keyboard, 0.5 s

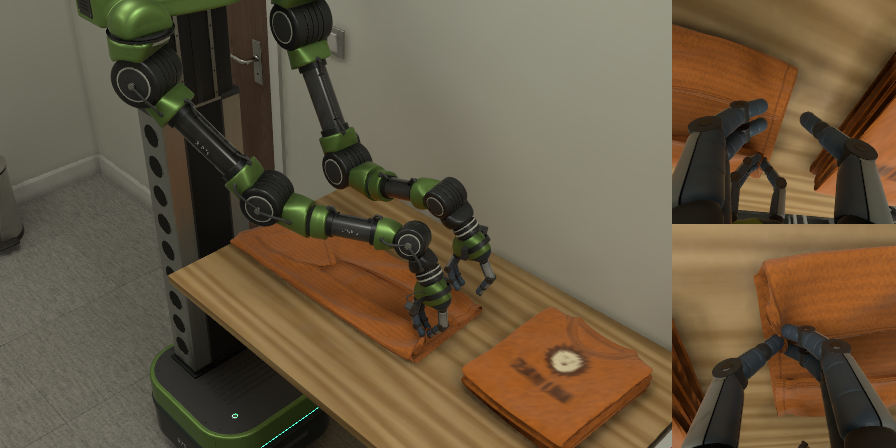R 210 1284 1393, -4 100 3, -73 -5 68, 0, tips 0 -8 146, 12 6 148, -12 6 147. L 315 1232 1488, 4 100 -3, 83 -5 -56, 34, tips 0 26 146, 12 -25 146, -12 -25 147. Base. Camera 2109, 0 58 82, 100 0 0

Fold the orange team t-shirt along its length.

R> d3 f6 w2
